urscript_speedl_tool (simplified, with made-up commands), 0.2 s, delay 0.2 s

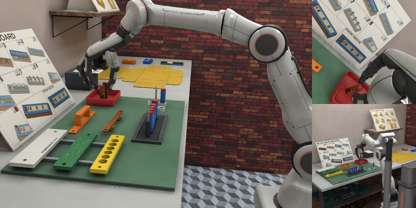R -183 286 1115, 0 98 17, -99 -2 12, 47, tips 29 40 178, 29 89 178, 6 127 178, -14 57 94, -30 56 84. Base. Camera 368, 1 30 95, 100 -4 0

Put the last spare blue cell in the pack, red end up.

speedl(in_tool([-0.010, 0.003, -0.051, 0.00, 0.00, 0.00]), a=5)
rq_move(169)
set_thumb([0.000, 0.000, 0.000])
set_index([0.000, 0.000, 0.000])
set_middle([0.000, 0.000, 0.000])
set_ring([0.000, 0.000, 0.000])
set_little([0.000, 0.000, 0.000])
set_base([0.000, 0.000, 0.00])
